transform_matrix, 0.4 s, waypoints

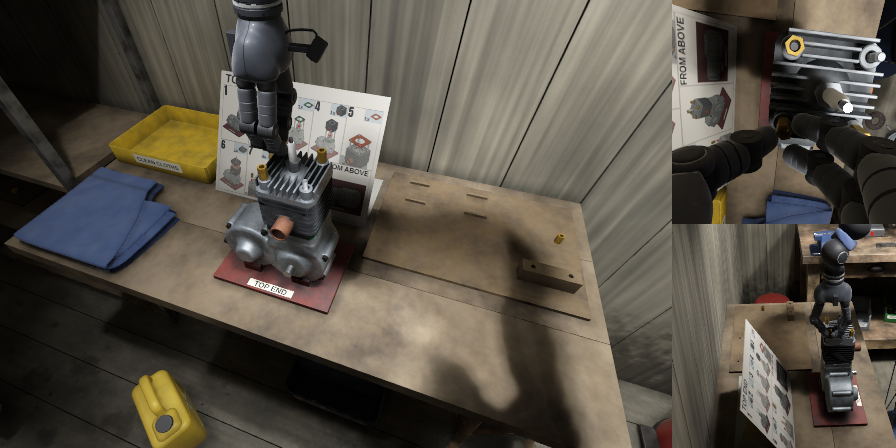R 572 210 303, -1 1 -100, -100 8 1, 7, tips 0 -17 177, 15 16 178, -15 10 178. Base. Camera 133 16 605, 66 14 -74, 21 -98 0
matrix: -0.075 -0.997 -0.006 0.572 -0.997 0.075 0.008 0.210 -0.007 0.006 -1.000 0.303; gripper: 0.007; thumb: 0.000 -0.017 0.177; index: 0.015 0.016 0.178; middle: -0.015 0.010 0.178
base: 0.000 0.000 0.000

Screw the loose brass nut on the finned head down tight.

matrix: -0.661 -0.751 -0.003 0.577 -0.751 0.660 0.012 0.207 -0.007 0.010 -1.000 0.302; gripper: 0.000; thumb: 0.000 0.002 0.169; index: 0.015 0.003 0.173; middle: -0.015 -0.002 0.173
